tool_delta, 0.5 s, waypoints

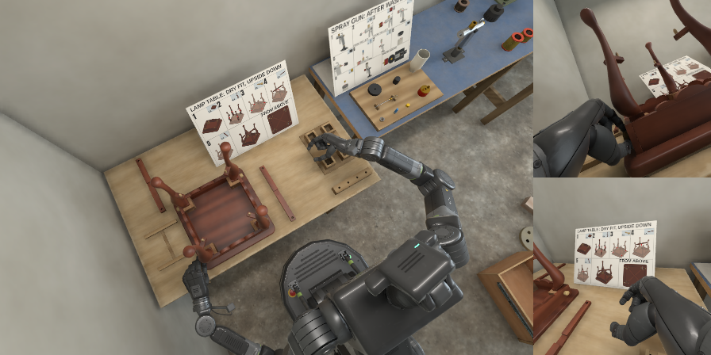R 182 1047 443, -65 71 -26, -47 -11 88, 20, tips 15 22 124, 15 71 125, 6 43 74, -10 40 66, -21 39 60. L -244 1133 46, -8 59 81, 31 78 -54, 8, tips 15 -30 123, 16 -62 125, 7 -45 63, -10 -43 56, -22 -42 51. Base. Camera 1181, 0 95 31, 100 0 0

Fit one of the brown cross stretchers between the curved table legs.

R500500500500500500500t500500500i499499500m500500500r500500500l500500500 L494499492500500500512t500508501i499491500m500501510r500502507l501502506
